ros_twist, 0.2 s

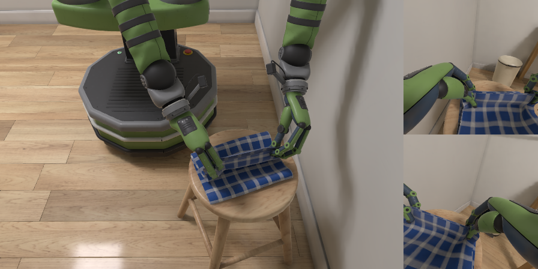R 685 268 509, 11 37 -92, 94 27 22, 0, tips 11 41 146, 24 49 144, 6 55 146. L 635 422 507, 37 -45 -81, -85 -52 -10, 2, tips 14 -34 146, 24 -50 144, 6 -51 144. Camera 1118 240 1105, -67 0 -74, 0 100 0

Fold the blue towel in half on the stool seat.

right_twist: {linear: {x: 0.067, y: 0.024, z: -0.057}, angular: {x: -0.02, y: 0.15, z: -0.05}}
right_gripper: {position: 0.000}
right_thumb: {thumb_x: 0.000, thumb_y: 0.000, thumb_z: 0.000}
right_index: {index_x: 0.000, index_y: 0.000, index_z: 0.000}
right_middle: {middle_x: 0.000, middle_y: 0.000, middle_z: 0.000}
left_twist: {linear: {x: 0.068, y: 0.024, z: -0.055}, angular: {x: -0.16, y: 0.13, z: 0.11}}
left_gripper: {position: 0.000}
left_thumb: {thumb_x: 0.000, thumb_y: 0.000, thumb_z: 0.000}
left_index: {index_x: 0.000, index_y: 0.000, index_z: 0.000}
left_middle: {middle_x: 0.000, middle_y: 0.000, middle_z: 0.000}
